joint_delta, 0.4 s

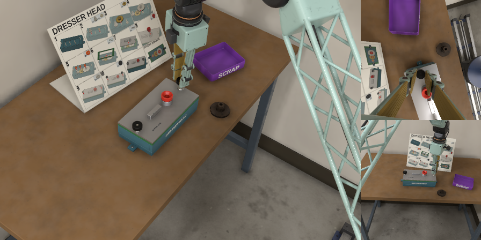R joints 28 50 81 0 49 -94, 837 -425 123, 0 0 -100, -92 40 0, 28. Torso joints 148. Camera 202 599 1249, 35 -57 -74, -81 -58 7

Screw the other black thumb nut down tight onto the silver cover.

R500505502501493500489
